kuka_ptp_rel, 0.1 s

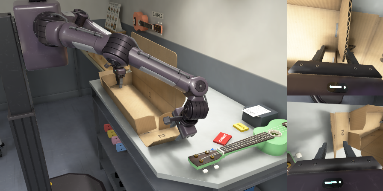R joints 81 56 -126 39 -63 66 78, 459 -491 102, 1 62 -79, 0 79 62, 49. L joints 80 44 -116 75 -58 3 123, 489 309 15, -5 0 -100, 1 100 0, 60. Torso joints 806. Base. Camera -23 -1274 683, 37 83 -41, 91 -41 -2

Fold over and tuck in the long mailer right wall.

R: PTP_REL {A1 -1.97, A2 1.05, A3 4.31, A4 2.29, A5 0.52, A6 -4.02, A7 1.42}
L: GRIP(60.0)
